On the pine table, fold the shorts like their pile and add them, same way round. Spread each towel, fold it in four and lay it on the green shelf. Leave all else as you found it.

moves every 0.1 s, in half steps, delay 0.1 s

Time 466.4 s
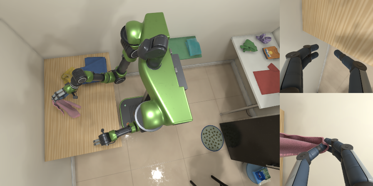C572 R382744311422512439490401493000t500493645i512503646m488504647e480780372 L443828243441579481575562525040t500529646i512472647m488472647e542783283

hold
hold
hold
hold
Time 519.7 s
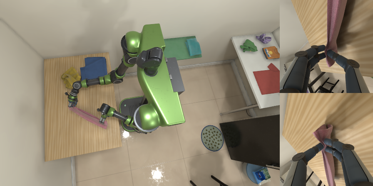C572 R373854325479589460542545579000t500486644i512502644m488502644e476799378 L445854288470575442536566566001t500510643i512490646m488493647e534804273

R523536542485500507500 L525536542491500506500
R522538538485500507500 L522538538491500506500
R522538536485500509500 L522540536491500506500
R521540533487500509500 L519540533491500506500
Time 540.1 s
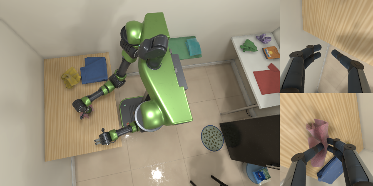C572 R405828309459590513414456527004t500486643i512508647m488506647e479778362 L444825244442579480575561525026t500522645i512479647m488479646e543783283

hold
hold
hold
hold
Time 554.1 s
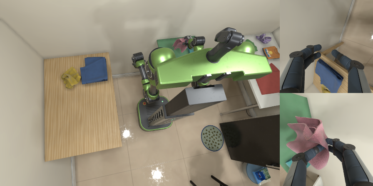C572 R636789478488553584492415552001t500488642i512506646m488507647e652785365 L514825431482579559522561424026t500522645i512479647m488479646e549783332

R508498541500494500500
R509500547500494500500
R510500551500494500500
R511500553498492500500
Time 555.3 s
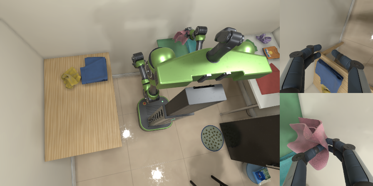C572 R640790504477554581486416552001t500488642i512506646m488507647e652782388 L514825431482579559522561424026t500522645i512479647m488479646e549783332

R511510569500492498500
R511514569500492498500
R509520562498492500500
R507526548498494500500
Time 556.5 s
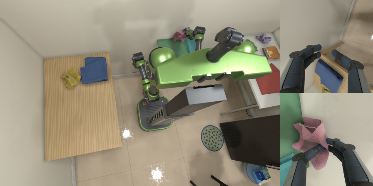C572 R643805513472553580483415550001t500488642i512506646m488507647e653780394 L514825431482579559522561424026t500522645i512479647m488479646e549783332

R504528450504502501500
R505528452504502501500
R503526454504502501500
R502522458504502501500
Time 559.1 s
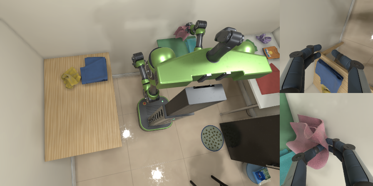C572 R646795522482556581488417555001t500488642i512506646m488507647e653776404 L514825432482579559522561424026t500522645i512479647m488479646e549783332

hold
hold
hold
R500498498
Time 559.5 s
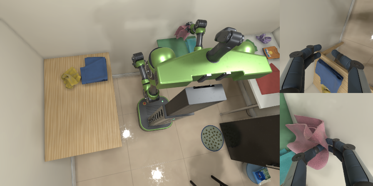C572 R646795523483556581488417555001t500488642i512506646m488507647e653775405 L514825431482579559522561424026t500522645i512479647m488479646e549783332

hold
hold
hold
hold
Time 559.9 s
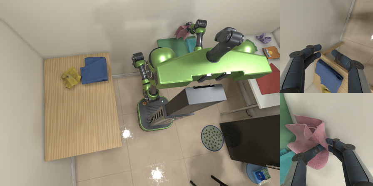C572 R646795523483556581488417555001t500488642i512506646m488507647e653775405 L514825432482579559522561424026t500522645i512479647m488479646e549783332

R499498496
hold
hold
R500498498
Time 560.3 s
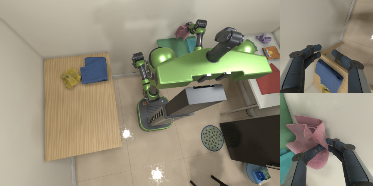C572 R646795523483556581488417555001t500488642i512506646m488507647e653775405 L514825431482579559522561424026t500522645i512479647m488479646e549783332

hold
hold
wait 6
R499512496
R499526496502500501500
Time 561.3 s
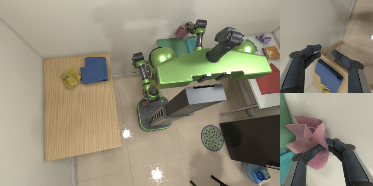C572 R646795523483556581488417555001t500488642i512506646m488507647e653775405 L514825431482579559522561424026t500522645i512479647m488479646e549783332

R501538496
R501538494504500501500
R499528488
R495520481
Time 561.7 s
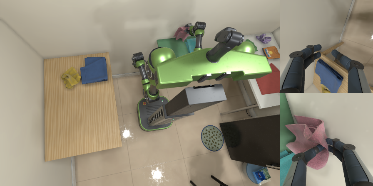C572 R646800522482555582489417554001t500488642i512506646m488507647e653776403 L514825431482579559522561424026t500522645i512479647m488479646e549783332

R488514466502498501500
R482510453
R482508445504498501500
R484508444504498501500
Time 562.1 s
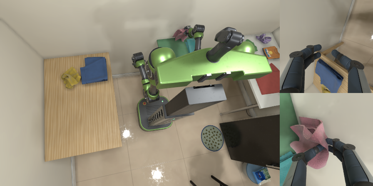C572 R645803518482554582489416553001t500488642i512506646m488507647e653778398 L514825432482579559522561424026t500522645i512479647m488479646e549783332

R487510448504498501500
R488512449504498501500
R491514453504498501500
R491514455504498501500
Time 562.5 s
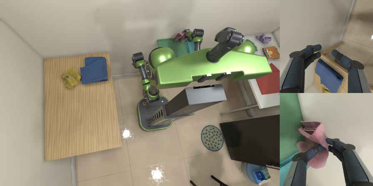C572 R642805509480552583488415551001t500488642i512506646m488507647e652781389 L514825431482579559522561424026t500522645i512479647m488479646e549783332

R494514458
R495512462502498501500
R498508474
R498504484
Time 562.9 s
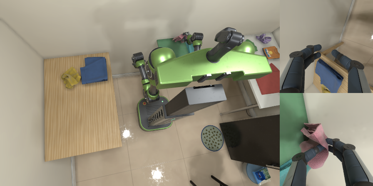C572 R641807503479550584488414549001t500489642i512506646m488507647e652783381 L514825431482579559522561424026t500522645i512479647m488479646e549783332

hold
hold
hold
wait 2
R501502487502500500500
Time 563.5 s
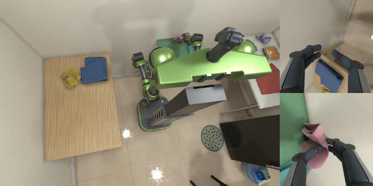C572 R641808502479550584488414549001t500489642i512506646m488507647e652783379 L514825432482579559522561424026t500522645i512479647m488479646e549783332

R503506477
R502510467
R503512462
R503514460
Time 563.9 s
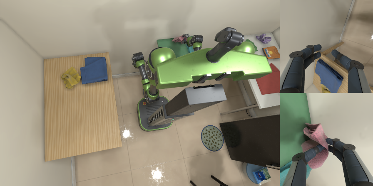C572 R641809499479550584488413548001t500489642i512506646m488507647e652784376 L514825432482579559522561424026t500522645i512479647m488479646e549783332

R502518458502500501500
R502520458
R504522458
R504522458
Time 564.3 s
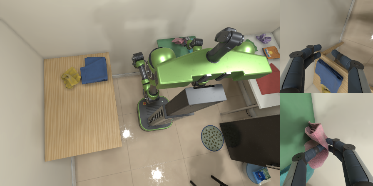C572 R641812492478549584488413548001t500489642i512506646m488507647e652785370 L514825431482579559522561424026t500522645i512479647m488479646e549783332

R504522458502500501500
R502524458504500501500
R503528460
R503528462
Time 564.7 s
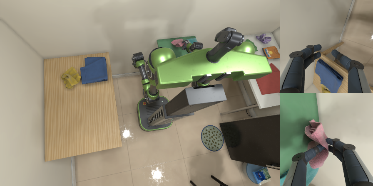C572 R642816486478548585489412546001t500489642i512506646m488507647e652785362 L514825431482579559522561424026t500522645i512479647m488479646e549783332

R503528462
R504528464504502501500
R502528467
R503528470
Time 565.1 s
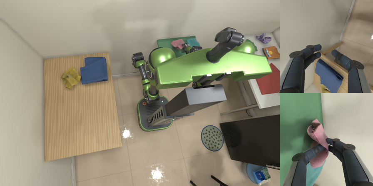C572 R642820481478547586489412545001t500489642i512506646m488507647e652784355 L514825432482579559522561424026t500522645i512479647m488479646e549783332

R502526473
R504518481502500500500
R501510487
hold
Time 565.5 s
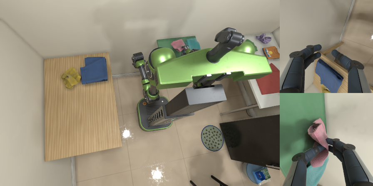C572 R643824477479546586489411544001t500489642i512506646m488507647e652784351 L514825431482579559522561424026t500522645i512479647m488479646e549783332

hold
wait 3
R501504494500502502500
R501512487500504502500
R500520482502506501500
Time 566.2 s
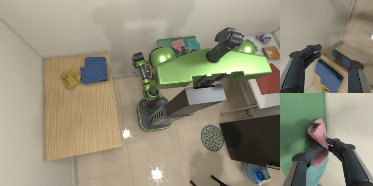C572 R643825477479545587489411544001t500489642i512506646m488507647e652784350 L514825431482579559522561424026t500522645i512479647m488479646e549783332

R499524480502506500500
R499526480502508500500
R499526480502508500500
R499530478502510501500
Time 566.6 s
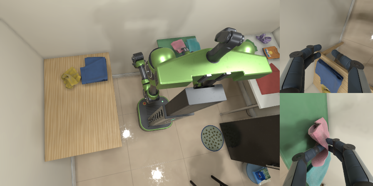C572 R643828474481545587491411544001t500489642i512506646m488507647e653783347 L514825431482579559522561424026t500522645i512479647m488479646e549783332

R499530480502510501500
R500532482502510501500
R500530482502508500500
R500532484502508500500
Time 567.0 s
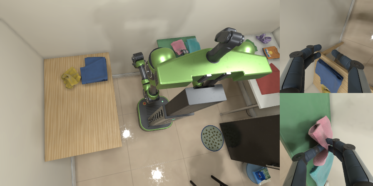C572 R643833471486544589494410543001t500489642i512506646m488507647e653783344 L514825431482579559522561424026t500522645i512479647m488479646e549783332

R501530485502508500500
R499528488502508501500
R499526488502508501500
R500518492
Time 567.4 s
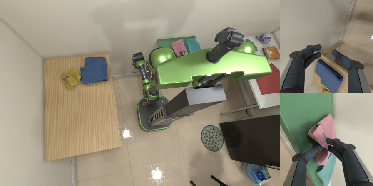C572 R643838469490543590495410542001t500489642i512506646m488507647e654782342 L514825431482579559522561424026t500522645i512479647m488479646e549783332

hold
hold
hold
hold
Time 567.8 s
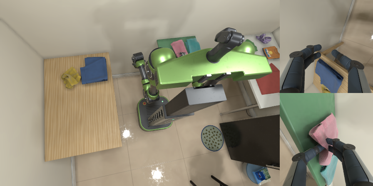C572 R643841468492542590496409542001t500489642i512506646m488507647e654782342 L514825431482579559522561424026t500522645i512479647m488479646e549783332

R501496496498500499500t500521489i500481489m500477487
R501490494496500499500t500508497i500495496m500492494
R501486494494500499500t500493502i500511500m500509498
R500486492492500500500t500487504i500517501m500515499
R502486491492500500500t500486504i500517501m500515499
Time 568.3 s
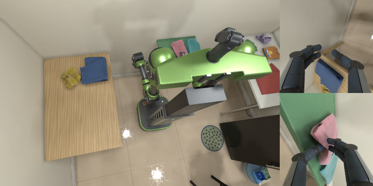C572 R643840468492544589496410544009t500486643i512511646m488512646e654782341 L514825431482579559522561424026t500522645i512479647m488479646e549783332

R502488491492500500500i500511501m500510500
R503490489492502500500t500497500i500503500m500504500
R503492485492500500500m500500501
R504490481491500498500t500501500
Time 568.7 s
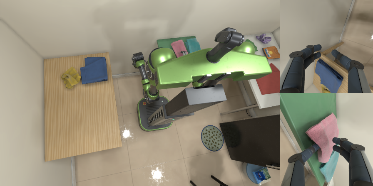C572 R643838466492548587496413548032t500475646i512524647m488524646e654782341 L514825431482579559522561424026t500522645i512479647m488479646e549783332

R502490475491498498500t500501500m500499500
R504488472491498498500
R503488470492498500500
R503488470490498500500
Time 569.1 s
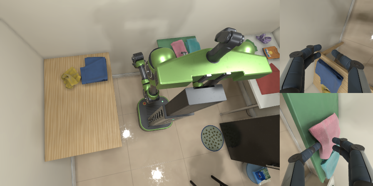C572 R643837463492553584495415553030t500476646i512523646m488523647e654782340 L514825431482579559522561424026t500522645i512479647m488479646e549783332

R503488470489498498500
R503480470487498499500
R503470470485496497500
R505462468485496497500
